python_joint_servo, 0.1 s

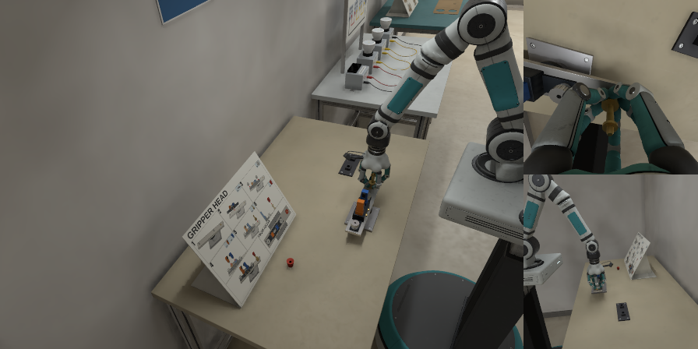R joints -8 20 135 0 25 129, 420 50 81, 0 0 -100, -52 -85 0, 20, tips 0 -17 146, 13 -11 145, 15 9 146, -3 19 145, -19 -3 146. Torso joints 758. Base. Camera 115 1068 1004, 49 -59 -64, -82 -57 -9
arm.servo_j([-0.138, 0.348, 2.361, -0.003, 0.430, 2.259])
arm.gripper.move(0.020)
arm.move_thumb(0.000, -0.017, 0.146)
arm.move_index(0.013, -0.011, 0.145)
arm.move_middle(0.015, 0.009, 0.146)
arm.move_ring(-0.003, 0.019, 0.145)
arm.move_little(-0.019, -0.003, 0.146)
torso.move(0.758)
base.move(0.000, 0.000, 0.000)

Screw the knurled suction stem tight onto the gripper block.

arm.servo_j([-0.139, 0.344, 2.364, -0.003, 0.432, 2.270])
arm.gripper.move(0.004)
arm.move_thumb(0.000, -0.009, 0.142)
arm.move_index(0.005, -0.001, 0.139)
arm.move_middle(0.003, 0.002, 0.139)
arm.move_ring(-0.002, 0.003, 0.138)
arm.move_little(-0.004, -0.007, 0.139)
